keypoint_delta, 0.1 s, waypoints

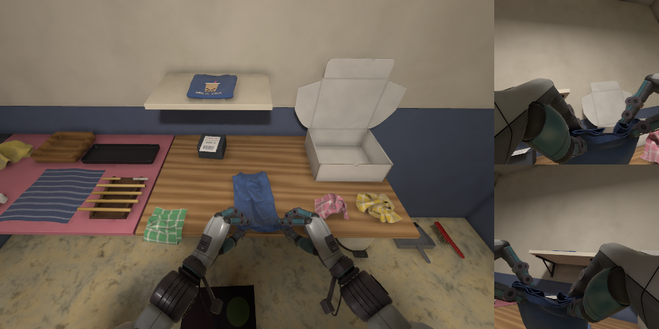R 112 580 362, -64 48 60, -3 -80 60, 0, tips 21 46 155, 30 65 156, 5 64 154. L -9 578 364, 61 48 63, -4 81 -59, 0, tips 22 -43 154, 30 -63 155, 5 -63 155. Base. Head 0 43. Camera 1504, 0 68 73, 100 0 0

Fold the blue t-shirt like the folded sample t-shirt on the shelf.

R500501499501503500500495505t502521493i499486495m500496498 L500502499500501500500494505t501481494i499513495m501506497 B476500500 E499500
